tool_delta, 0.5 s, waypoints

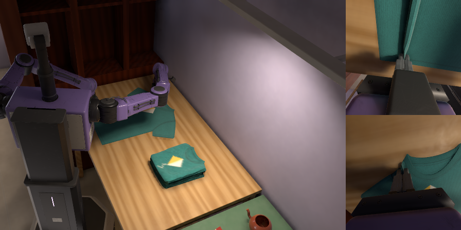R 15 1323 1739, 0 100 0, 46 0 -89, 6. L -372 1323 1539, 0 100 0, 46 0 -89, 4. Base. Camera 2119, 5 64 77, 100 -8 0

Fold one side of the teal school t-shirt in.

R500507476500500500499 L500507476500500500496 B500500500
